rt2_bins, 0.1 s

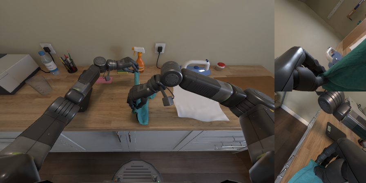R 342 3 1071, -1 8 -100, 4 100 7, 0, tips 17 42 123, 21 58 126, 4 57 125, -12 51 121, -28 52 109. L 621 6 1072, 27 -63 -72, -4 74 -67, 0, tips 15 -38 126, 23 -52 126, 4 -53 127, -12 -47 121, -28 -49 110. Base. Head 0 48. Camera 72 0 1480, 67 0 -74, 0 -100 0

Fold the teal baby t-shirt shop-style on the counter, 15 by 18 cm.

0 127 135 122 123 128 128 255 128 128 128 128 128 128 128 128 128 128 128 128 128 128 128 127 134 122 129 128 128 255 128 128 128 128 128 128 128 128 128 128 128 128 128 128 128 128 128 128 128 128
